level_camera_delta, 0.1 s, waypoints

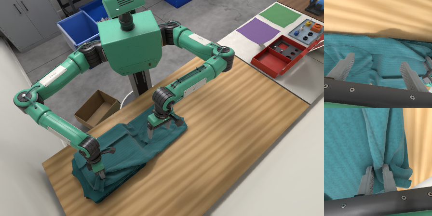R -375 997 213, 3 92 -38, 51 -34 -79, 18. L -69 815 364, -17 96 -22, -77 -26 -59, 90. Base. Camera 1900, -6 86 51, 100 7 0

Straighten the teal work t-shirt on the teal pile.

R499496501500500500503 L500500500500499500500 B500500500
